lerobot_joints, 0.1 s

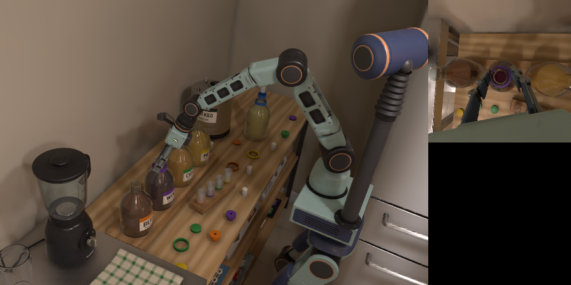R joints -28 30 -11 100 14 27 -12, 604 208 219, 37 15 -92, 35 -94 -1, 56. Torso joints 404. Base. Camera -106 1317 1219, 34 -75 -56, -88 -47 9
{"j1.pos": -28.0, "j2.pos": 30.2, "j3.pos": -11.0, "j4.pos": 100.3, "j5.pos": 14.3, "j6.pos": 26.9, "j7.pos": -12.1, "grip.pos": 41, "t1.pos": 404.4, "forward.pos": 0.0, "left.pos": 0.0, "turn_left.pos": 0.0}

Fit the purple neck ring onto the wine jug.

{"j1.pos": -28.1, "j2.pos": 30.2, "j3.pos": -11.1, "j4.pos": 100.4, "j5.pos": 14.2, "j6.pos": 26.9, "j7.pos": -12.1, "grip.pos": 55, "t1.pos": 404.4, "forward.pos": -0.1, "left.pos": 0.1, "turn_left.pos": 0.0}
